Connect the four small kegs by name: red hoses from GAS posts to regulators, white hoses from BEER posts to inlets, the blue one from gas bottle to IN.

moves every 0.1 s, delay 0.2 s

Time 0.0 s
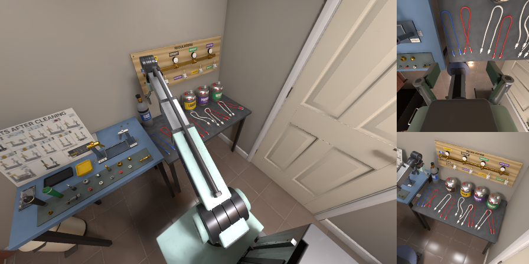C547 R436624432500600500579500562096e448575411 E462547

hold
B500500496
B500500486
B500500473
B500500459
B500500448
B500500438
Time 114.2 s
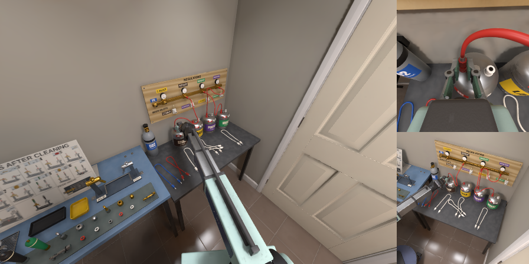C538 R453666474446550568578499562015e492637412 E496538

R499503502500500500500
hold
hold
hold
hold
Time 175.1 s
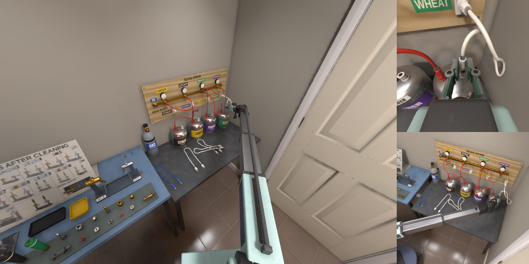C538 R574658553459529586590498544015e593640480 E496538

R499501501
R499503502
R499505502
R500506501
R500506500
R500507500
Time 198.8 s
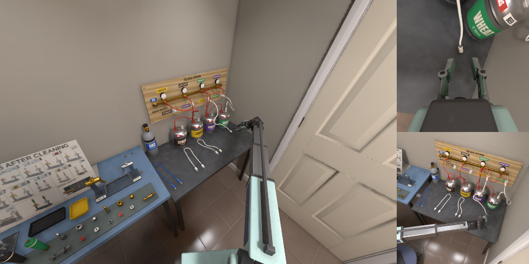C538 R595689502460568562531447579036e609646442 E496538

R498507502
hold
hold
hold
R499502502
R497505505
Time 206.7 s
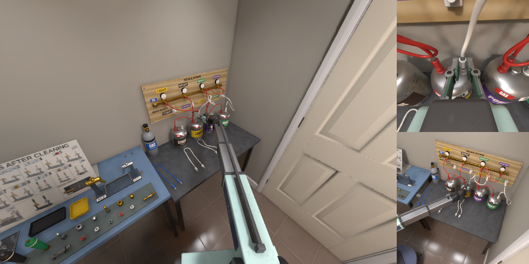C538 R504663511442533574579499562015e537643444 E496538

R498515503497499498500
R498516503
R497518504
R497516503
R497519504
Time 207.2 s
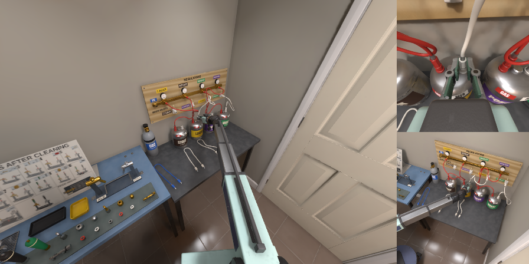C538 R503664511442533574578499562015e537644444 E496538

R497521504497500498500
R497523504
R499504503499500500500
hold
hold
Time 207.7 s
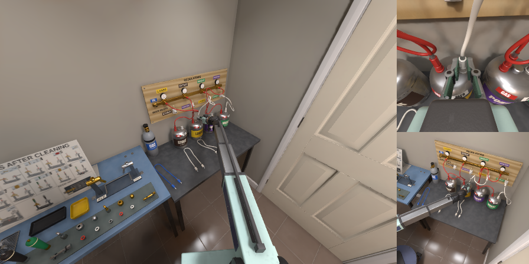C538 R503665511442532574578499562015e537646445 E496538

hold
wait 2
R499500501500500500500
R500498500
hold
hold
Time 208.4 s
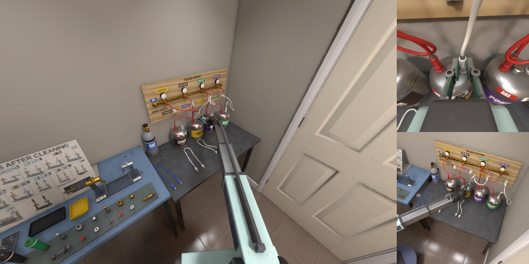C538 R504665510441533574578499562015e538645443 E496538

R500497500501500500521
hold
hold
hold
hold
hold
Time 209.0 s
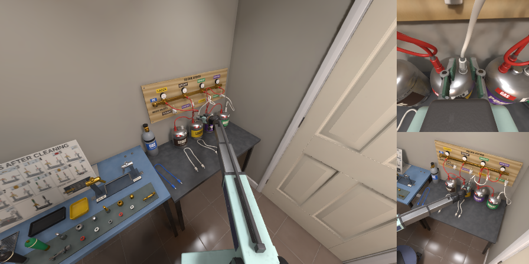C538 R504664510441532574578498562036e538644443 E496538

R501501497
R504501494
R510502487
R518502477
R525504468496501502500
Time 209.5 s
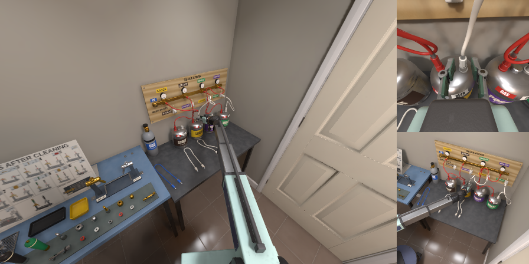C538 R504664509441532574578498562036e538644442 E496538

R530504462491503504500
R530505462483507507500
R527504466475511511500
R524503471468515514500
R520502475463519515500
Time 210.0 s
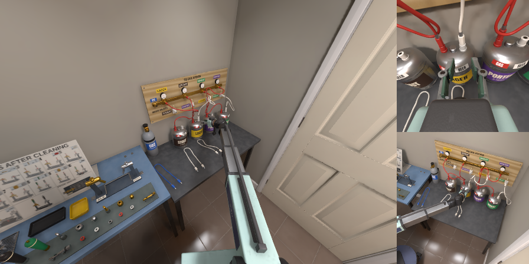C538 R516666494443538573581511558036e547643429 E496538

R518502477461522515500
R517501478461525515500
R517501479462528514500
R517501479463531513500
R517501479464533511500
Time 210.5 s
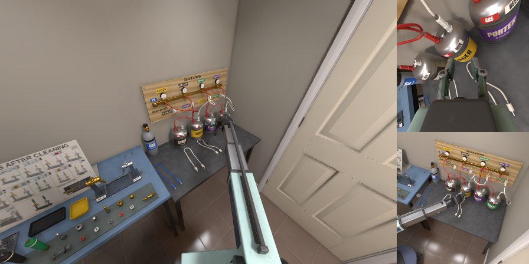C538 R524667483452564560585551513036e550632424 E496538

R517501479465534509500
R517501479467535507500
R516502479468537505500
R516503480470539503492
R515506481471540501500
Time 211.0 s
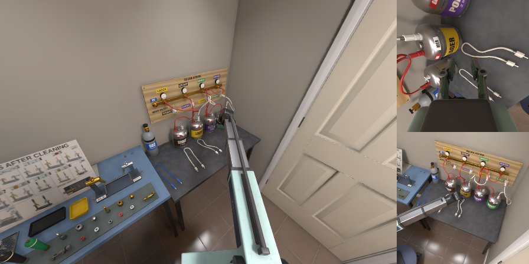C538 R532667474467585541565552444036e550621426 E496538

R514511485473541499500
R512516488474542496500
R511520491476543494500
R510523493478543492500
R510525494480544490500
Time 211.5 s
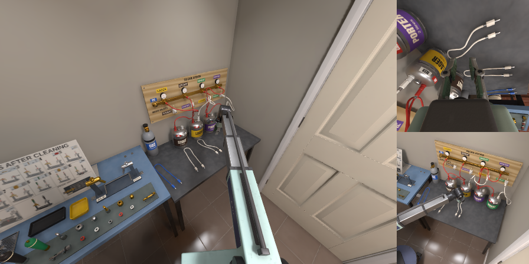C538 R538671467485598516514518403028e547617432 E496538

R510526495482544487500
R510525495484544485500
R510525494485543483500
R510527494488540482500
R509529494490535483500
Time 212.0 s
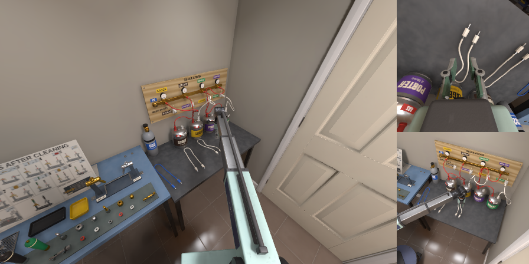C538 R543682464505599490450494413028e541625443 E496538

R508531493493527486500
R507531493495518490500
R505527494497510494500
R503521495
R502513497
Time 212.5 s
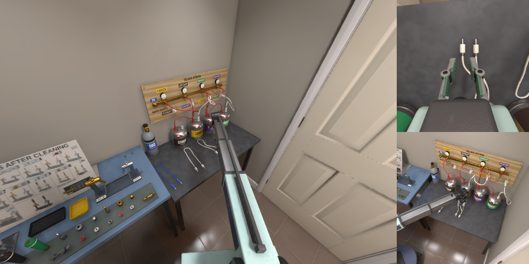C538 R547696461518594472417499444028e537639452 E496538

hold
hold
hold
R500503499
R501507498501500500500
R503513496
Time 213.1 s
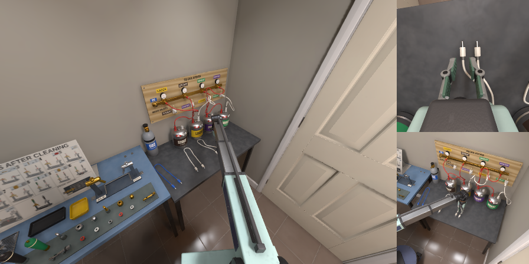C538 R547700460519594471416500446028e537645451 E496538

R504517495
R505521493
R505523493
R504521494
R503516495
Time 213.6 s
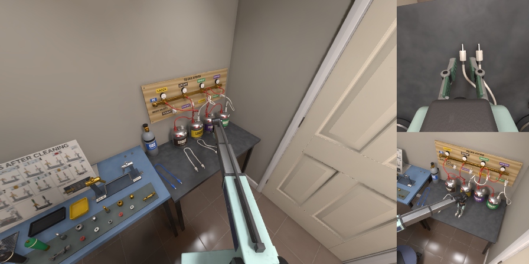C538 R549707458519594472416501446028e538650449 E496538

R502511496
R502508498
R501504499
hold
hold
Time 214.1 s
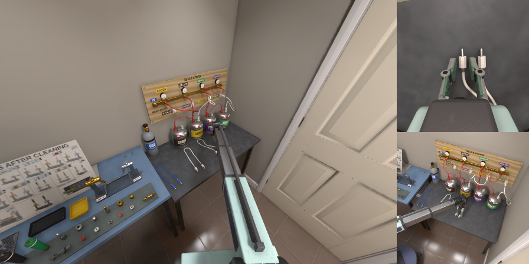C538 R550713456519594472416501446028e540656447 E496538

R500500500500500500472
hold
hold
hold
hold
hold
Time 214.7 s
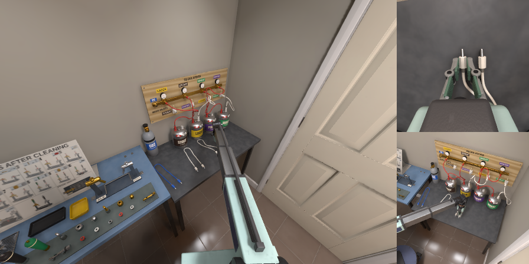C538 R550713456519594472416501446015e540656447 E496538

R500498500
R500496500
R499491501
R499486501
R499481501
R499479501
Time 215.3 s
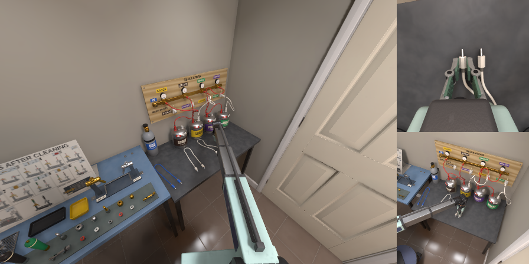C538 R550711456519594472416501446015e540655447 E496538

R499481502
R499486502
R500492501
R500496500
hold
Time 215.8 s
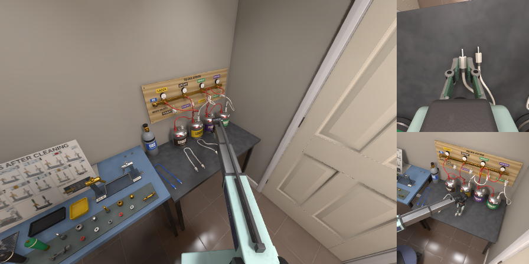C538 R549703457519594472416501446015e539648448 E496538

hold
hold
R499497500501497501500
R498494501502492501500
R497488502503484500500
R496483502504477500500
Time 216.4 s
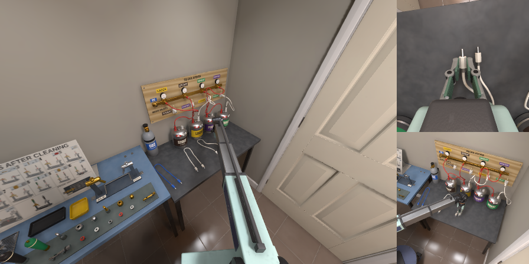C538 R549702457519594473417500444015e539647448 E496538

R495477503504469499500
R494473503504464498500
R494472503504461496500
R494471503503460495500
R493471504502460493500
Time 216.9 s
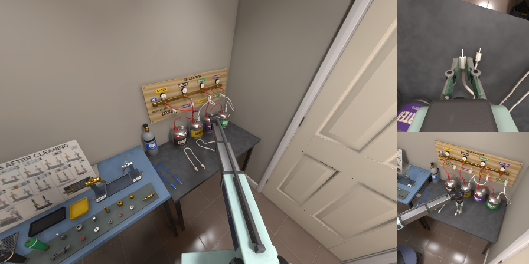C538 R547693458528595488447505415015e533639441 E496538

R493472504502461491500
R493472504501462490500
R493471503500462488500
R493471504499462486500
R494470504498462485500
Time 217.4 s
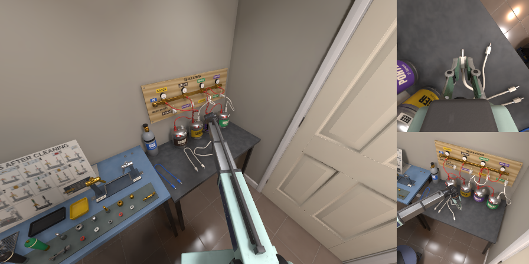C538 R544681460540591512505510401015e525630429 E496538

R492466505498463483500
R491462505497464481500
R489454507497466479500
R487447509496466478500
R485441510496467477500
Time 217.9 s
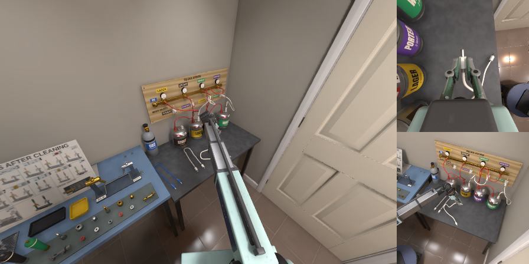C538 R541666462549580534559498420015e518623418 E496538

R485438510495468475500
R485436510495470473500
R485436511495471471500
R485436511495473470500
R484437511495474469500
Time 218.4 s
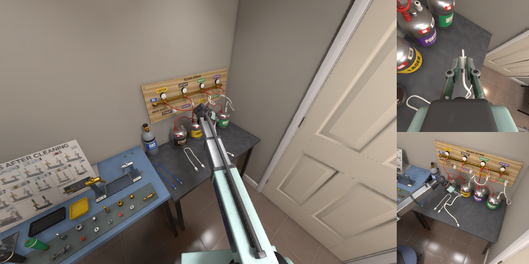C538 R534639466554564555584466458015e510608411 E496538

R483440508494475468500
R481445504494477466500
R476454496494479465500
R471464488495480464500
R468477483495482465500
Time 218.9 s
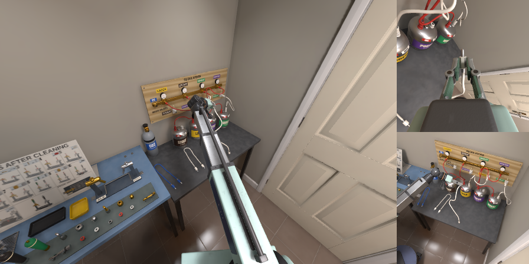C538 R527612470555543571567426493015e503594406 E496538

R467489483495485467500
R470505494496489473500
R474518510498492480500
R480532529499495488500
R484541543
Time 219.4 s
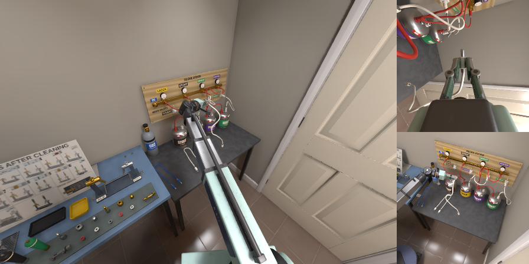C538 R513606465553522582524403511015e492597395 E496538

R487548551
R488550554499500500500
R488549554
R487545553
R485536548
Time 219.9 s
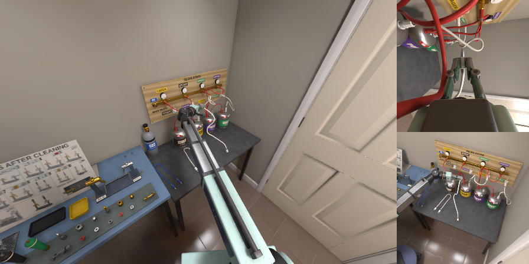C538 R506625484552519583516402512015e486615411 E496538

R484527543
R483516535
R484508528
R488503520
R493501514
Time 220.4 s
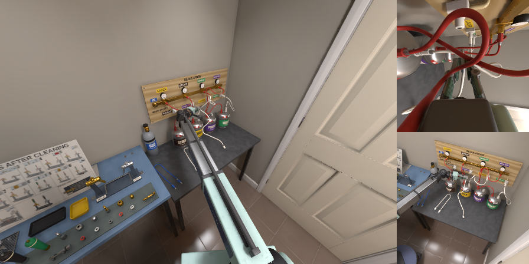C538 R499638503552520583517402513015e479627431 E496538

hold
hold
hold
R502500502
hold
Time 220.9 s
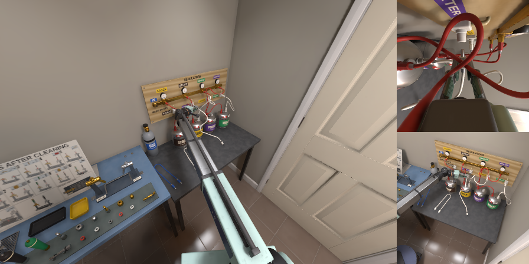C538 R496638508551520584517402513015e476628437 E496538

hold
hold
hold
R502501503
R503502505
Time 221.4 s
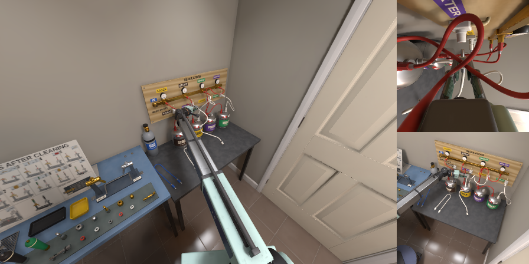C538 R496638508551520584517402513015e476627437 E496538

R503502507
R502502508
R501502508
R500502508
R499502508
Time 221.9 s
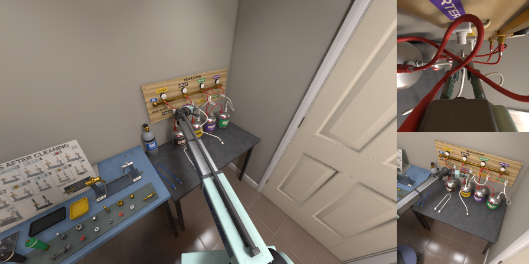C538 R496638509551520584517402513015e475628438 E496538

R498502508
R498502509
R499502509
R498502509
R497501509
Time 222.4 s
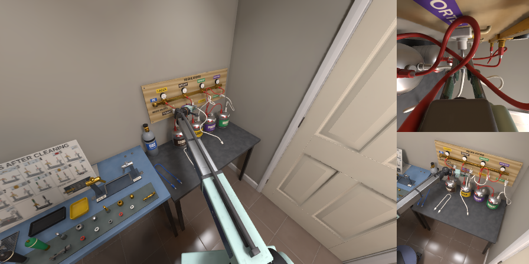C538 R494639512551520583518402513015e474628441 E496538

R496502510501500498500
R495502511
R495503511
R495503511501499498500
R494503512
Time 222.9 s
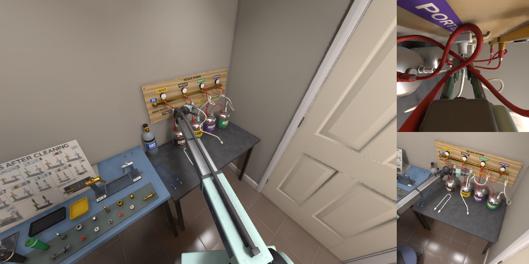C538 R493639513551521584518403513015e473628443 E496538

R493504513
R492504515
R490504516501498498500
R490505516
R490505516
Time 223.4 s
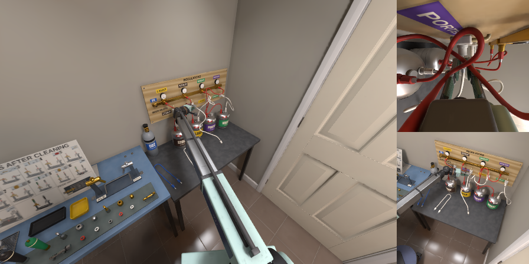C538 R492639515551521584518403513015e472628444 E496538

R488505518
R487506520502497498500
R498504503500500500500
hold
R499504503
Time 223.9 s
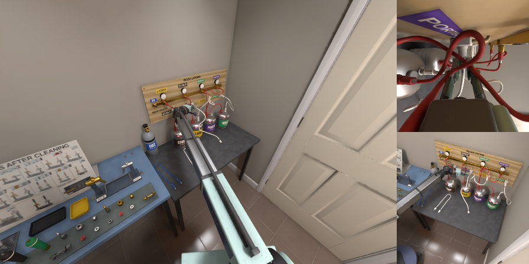C538 R491639516551521584518402513015e470628446 E496538

hold
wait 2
R499503501
R502501499500501499500
hold
hold
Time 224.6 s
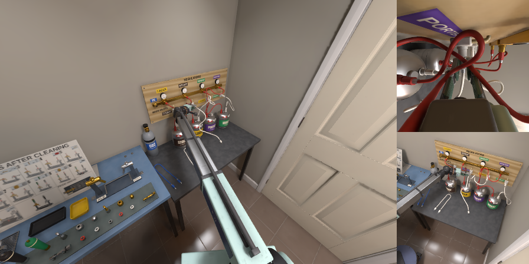C538 R492639514550522584519403514015e472627444 E496538

R500501500500500500500
hold
hold
hold
R500501500500501499521
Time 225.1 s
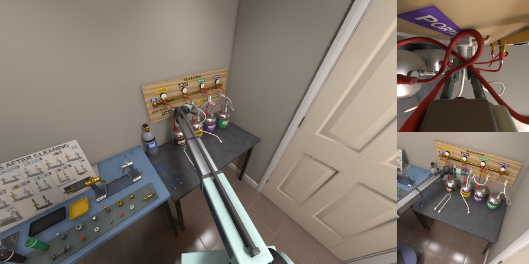C538 R492639514549523584520403514015e473627443 E496538

hold
hold
R502501502
hold
R503500499501502498500
R503499494501503497500
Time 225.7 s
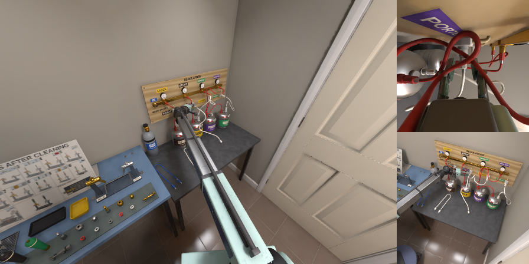C538 R492639514549523584520403515036e473627443 E496538

R503497485
R502495477500503498500
R507493466
R512490457
R519485452
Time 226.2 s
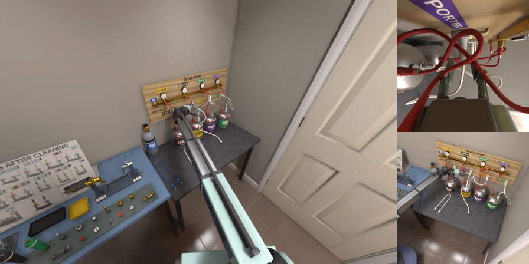C538 R492638508551521583518403514035e472627439 E496538

R523480451
R522477457
R517477465
R511481476
R506486484
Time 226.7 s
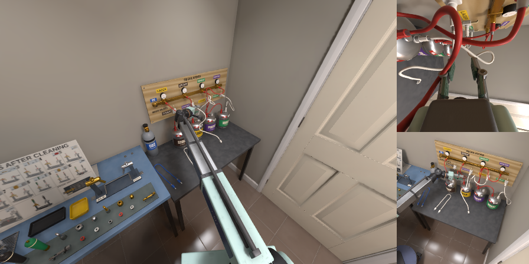C538 R500630488552521583518402514036e479621420 E496538

R503492491
hold
hold
hold
hold
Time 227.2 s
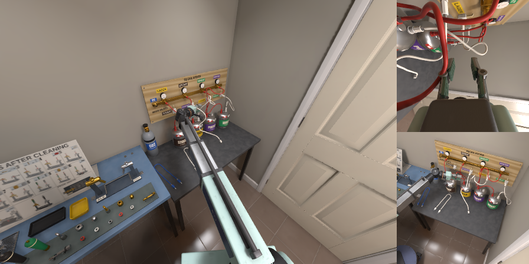C538 R503626483552521583518403514036e482616412 E496538

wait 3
R503497494
R507495488
R515490476
R522488467500500501500
R530492461500498504500
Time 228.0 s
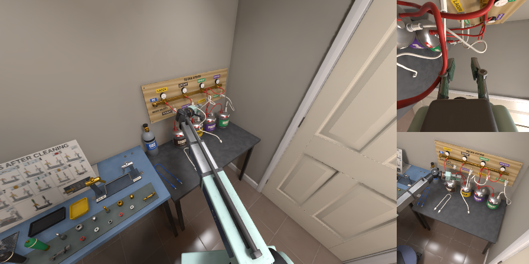C538 R504625480552521583518402514036e483615411 E496538

R535501461499497507500
R538518469497494512500
R538534478496493516500
R539549487495491520500
R540557492494491522500
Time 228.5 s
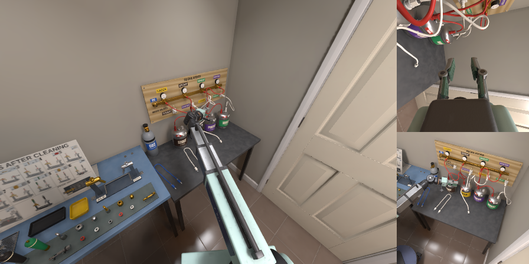C538 R518626465546528585527405517036e497613395 E496538

R540560494492491524500
R540562495491491524500
R539561495491492524500
R539562496490492524500
R540562496489493524500
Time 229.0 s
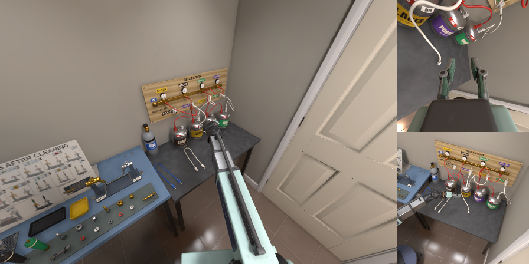C538 R536651462521548585553421531036e524624388 E496538

R539561496489493524500
R535559498489494522500
R530557500489495519500
R522550504491496514500
R514542506494497510500
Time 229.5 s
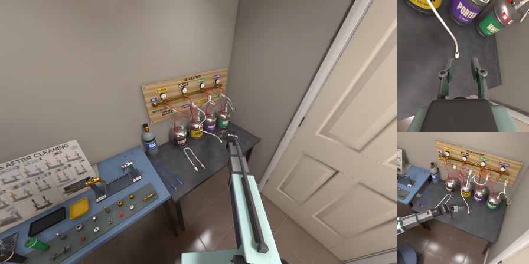C538 R553678460493563577572450548036e552639391 E496538

R507529507
R502519505
R500509503
R499504501499500500500
hold
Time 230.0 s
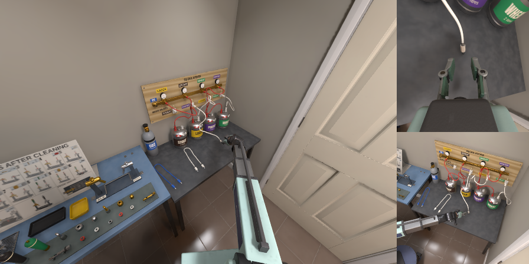C538 R558693462483567572575462553036e564651397 E496538

hold
hold
R500502503
R499505507
R497511513
R496517518
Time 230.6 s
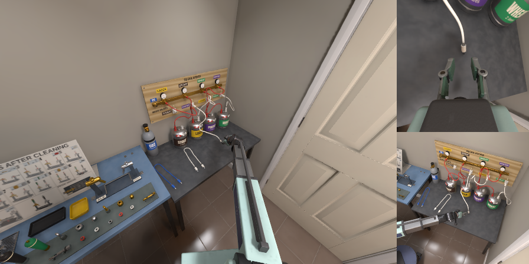C538 R558694463483568572575462554036e564652398 E496538

R495522523
R494525526500499500500
R494525526
R494524524
R495519520
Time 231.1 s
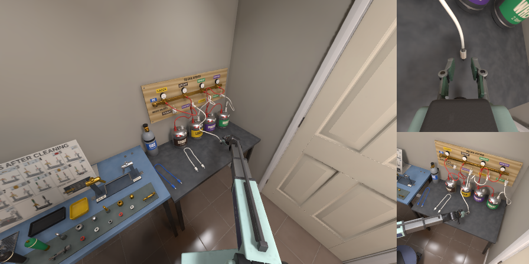C538 R556703472482568572575462554036e563659406 E496538

R496514516
R497509510
R498506506
R499503503
hold
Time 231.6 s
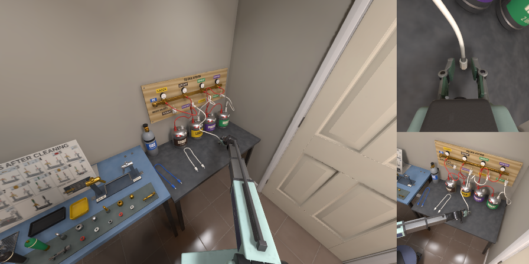C538 R554710480482568571575462554036e561666415 E496538

R500501500500500500464
hold
hold
hold
hold
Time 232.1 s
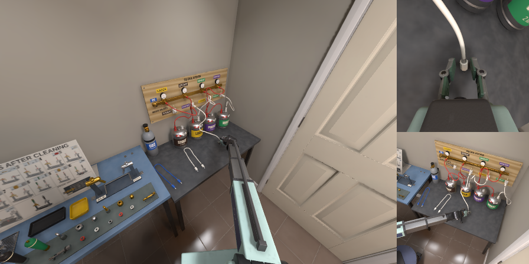C538 R554711480482568571575462554024e561667415 E496538

hold
R501499500
R501495499
R501490498
R501483496
R501478495
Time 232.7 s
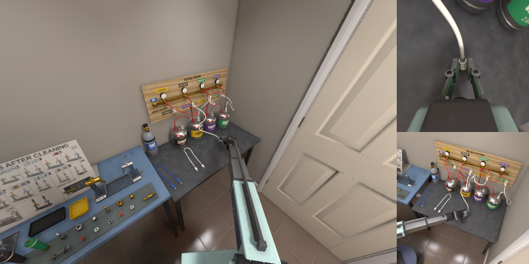C538 R554710480482568571575462554015e561666415 E496538

R501478495
R501483496
R500491498
hold
hold
